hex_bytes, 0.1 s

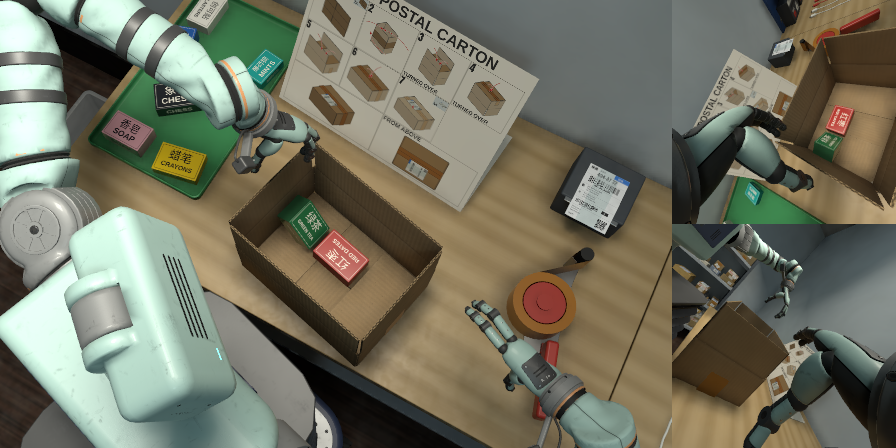R 233 1039 202, -39 81 43, -46 -58 68, 81, tips 13 -31 88, 18 110 90, 4 111 91. L -69 971 466, -20 97 -13, -90 -23 -37, 70, tips 13 2 104, 18 -80 105, 3 -80 105. Base. Camera 1245, 1 94 35, 100 -1 0

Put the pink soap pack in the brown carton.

80080080080080080000080080080080080080080080080075888582A7E47F18E1207800800800800800800800800800800800800
